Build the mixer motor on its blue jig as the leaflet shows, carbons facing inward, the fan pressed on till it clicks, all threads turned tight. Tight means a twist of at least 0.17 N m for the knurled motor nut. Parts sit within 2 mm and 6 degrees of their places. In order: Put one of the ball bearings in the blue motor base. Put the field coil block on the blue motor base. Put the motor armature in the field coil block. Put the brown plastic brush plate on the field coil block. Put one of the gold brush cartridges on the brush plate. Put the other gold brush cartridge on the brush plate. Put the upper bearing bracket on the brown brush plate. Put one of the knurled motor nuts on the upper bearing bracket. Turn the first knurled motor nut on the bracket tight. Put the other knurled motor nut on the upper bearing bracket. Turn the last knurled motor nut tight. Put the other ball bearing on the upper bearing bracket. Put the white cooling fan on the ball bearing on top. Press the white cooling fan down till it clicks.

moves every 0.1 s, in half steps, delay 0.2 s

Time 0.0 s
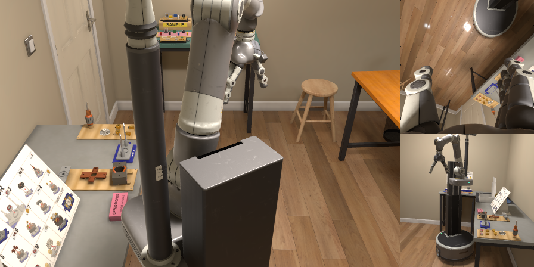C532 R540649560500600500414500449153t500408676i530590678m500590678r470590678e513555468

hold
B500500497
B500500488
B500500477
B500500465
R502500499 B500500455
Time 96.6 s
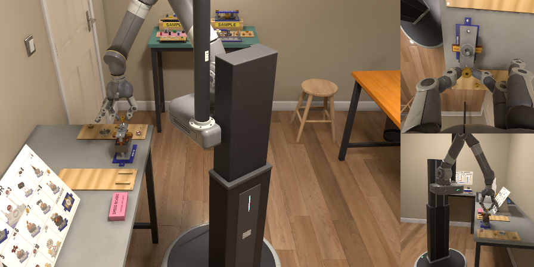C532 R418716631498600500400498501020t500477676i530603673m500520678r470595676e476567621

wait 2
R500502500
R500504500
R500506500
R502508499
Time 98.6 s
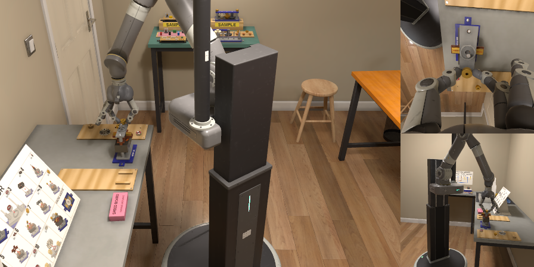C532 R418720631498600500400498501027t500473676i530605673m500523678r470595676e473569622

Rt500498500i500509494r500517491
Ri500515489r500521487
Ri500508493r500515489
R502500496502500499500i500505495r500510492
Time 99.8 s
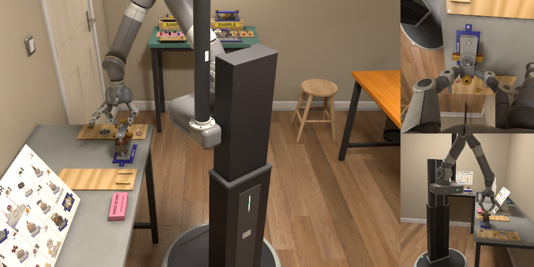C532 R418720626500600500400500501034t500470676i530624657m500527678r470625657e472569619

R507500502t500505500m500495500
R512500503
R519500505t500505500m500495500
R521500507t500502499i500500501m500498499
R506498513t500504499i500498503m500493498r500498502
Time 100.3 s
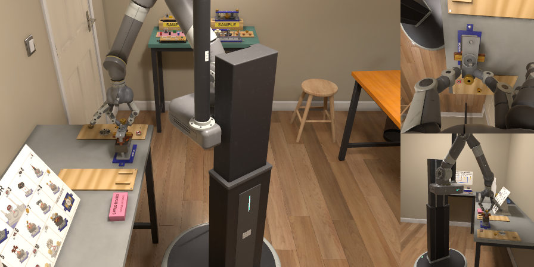C532 R421720627500600500400500501025t500475676i530624657m500523678r470625657e474568619

R489498522t500506498i500493506m500489497r500493506
R489500534i500493506r500491508
R502500542i500489508r500491507
R524500537i500493505r500492506
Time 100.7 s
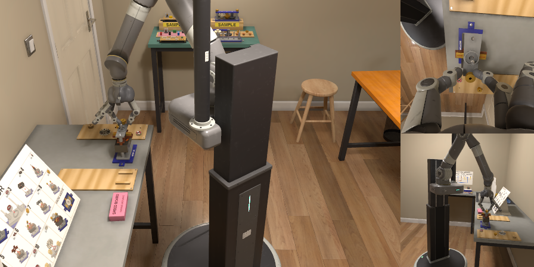C532 R419720630499600500400499501021t500479674i530617664m500523678r470619662e474568621

R530500528r500493505
R489500512i500500499
R446500497t500501500i500502499m500489497
R459502487t500497502i500517487m500504502r500515489
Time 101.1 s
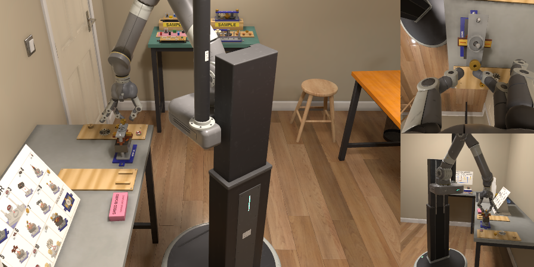C532 R419720636499600500400499502011t500481674i530605672m500515676r470607671e475569624

R498500478m500507502
R508498465t500500501i500513490
R498500458t500501500i500507494r500506495
R477502462i500505496r500505496
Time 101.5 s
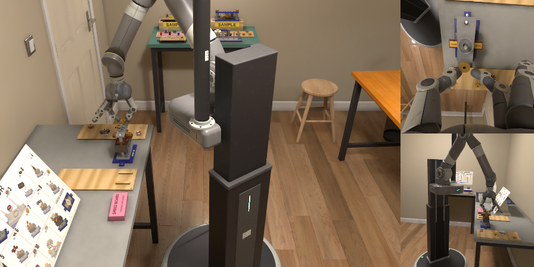C532 R417720632500600500400500501023t500474677i530618663m500520678r470619662e472570622

R473500473500500500500t500505499i500505496r500505496
R514498489t500507498i500505496r500505496
R555500502t500508498i500505496
R541500513
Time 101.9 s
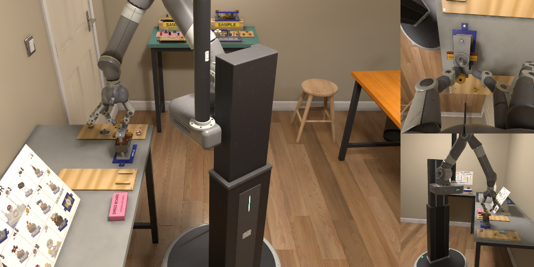C532 R417720627500600500400500501021t500476676i530622659m500521678r470623658e471569619

R502498522t500501500
R491500533t500499500i500502498m500495499
R503502539m500494499
R522500534m500493498
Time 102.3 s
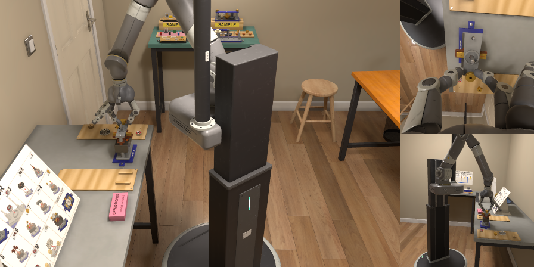C532 R419720630500600500400500501024t500479676i530623659m500525679r470624657e474568621

R524500527t500499500m500491498
R486502514m500488497
R446500499m500488497
R459500487m500495499
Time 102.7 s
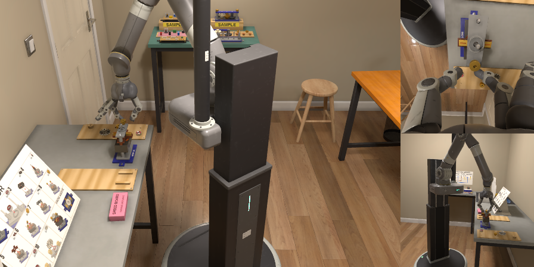C532 R419720636500600500400500502018t500477676i530623659m500519678r470624657e474569624

R498500478m500502500
R509500467m500504501
R499500460t500504499m500504501
R479500463
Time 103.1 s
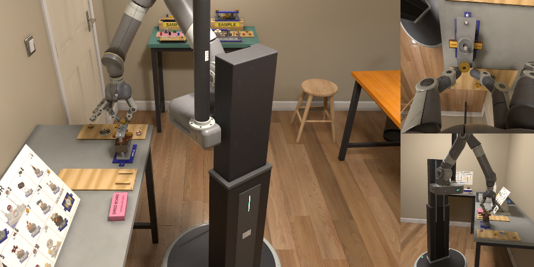C532 R417720632500600500400500501022t500474677i530623659m500519678r470624657e472570622

R475500471t500506498
R513500487t500508498
R552500502t500509498
R540498515t500504499
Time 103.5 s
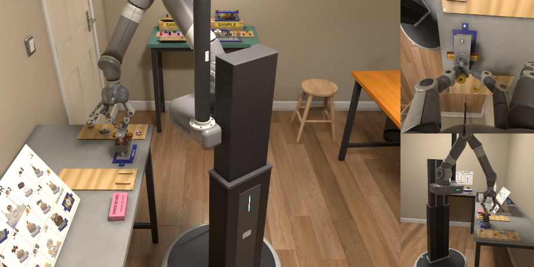C532 R416720626500600500400500501021t500476676i530623659m500520678r470624657e471569619

R503498523t500499500
R491502533
R503502539m500494498
R522500534m500493498
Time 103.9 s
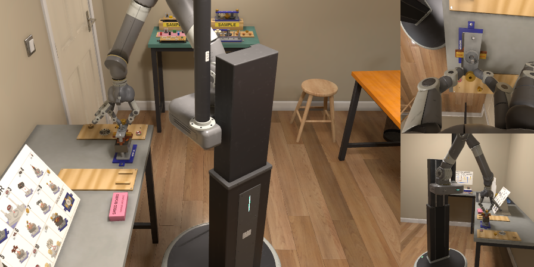C532 R419720630500600500400500501023t500479675i530623659m500525679r470624657e474568621

R524500527m500491498
R486500514m500489497
R446500499m500489497
R460500485m500496499
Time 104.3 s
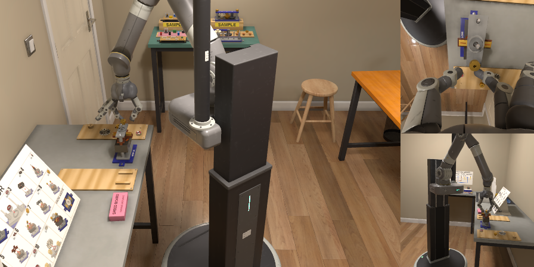C532 R418720636500600500400500501018t500478675i530623659m500519678r470624657e474569624

R500500477m500502501
R509500467m500504501
R497500461
R479500463t500504499
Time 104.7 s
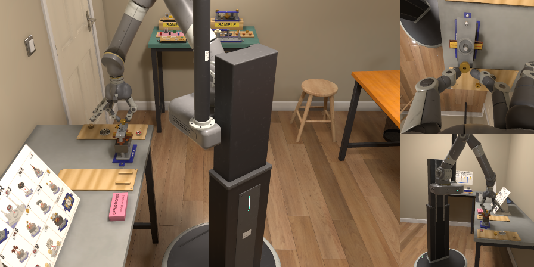C532 R417720631500600500400500501022t500474676i530623659m500519678r470624657e472570622

R475500471t500506499
R513500487t500508498
R554500503t500509498
R540498515t500504499
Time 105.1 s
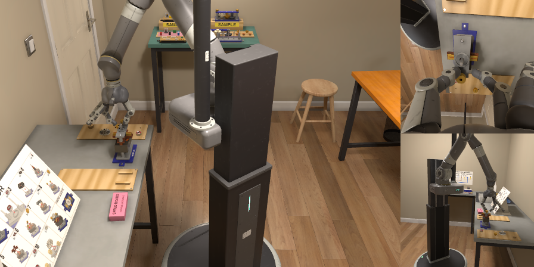C532 R417720626500600500400500501020t500477676i530623659m500520678r470624657e471569619

R502498522t500499500
R491502533m500495499
R503502539m500494499
R523500535m500493498
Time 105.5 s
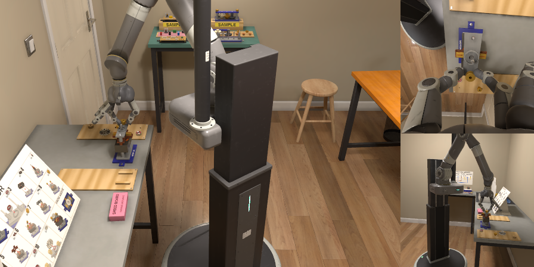C532 R419720630500600500400500501023t500479675i530623659m500525679r470624657e474568621

R526500526m500491497
R484500512m500489497
R446500499m500489497
R462500487m500496499
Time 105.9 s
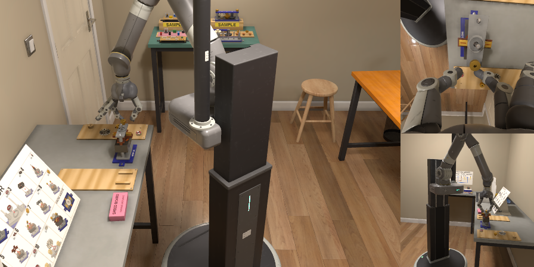C532 R418720636500600500400500501018t500478676i530623659m500519677r470624657e474569624

R500500477m500502500
R508498465m500504501
R497500461t500503500
R480502465
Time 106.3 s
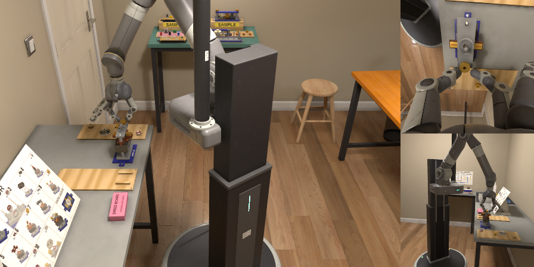C532 R417720633500600500400500501021t500474676i530623659m500519677r470624657e472570622

R468500472t500506499
R475498484t500508498
R488500497t500509497
Rt500508497
